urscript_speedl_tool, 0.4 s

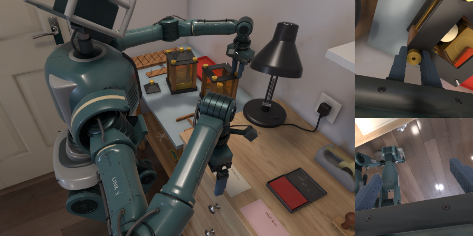R 82 564 425, 0 100 -1, 30 -1 -95, 110. L 257 636 1004, 0 100 0, -64 0 77, 22. Base. Camera 1597, 0 67 75, 100 0 0

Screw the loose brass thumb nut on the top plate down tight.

speedl(in_tool([0.000, 0.000, 0.000, 0.00, 0.00, 0.00]), a=5) # right
rq_move(0) # right
speedl(in_tool([0.002, 0.000, 0.000, 0.02, 0.01, 1.43]), a=5) # left
rq_move(216) # left
set_base([0.000, 0.000, 0.000])
